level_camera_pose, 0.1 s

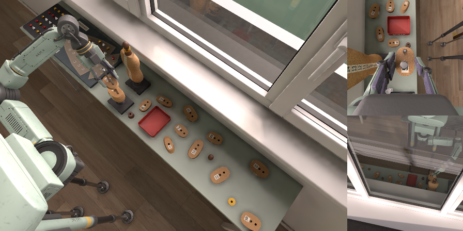R -295 784 512, 34 89 -30, -68 2 -73, 49. Base. Camera 1006, -2 92 40, 100 2 0
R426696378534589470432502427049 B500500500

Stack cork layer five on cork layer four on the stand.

R426707378534589471432502427043
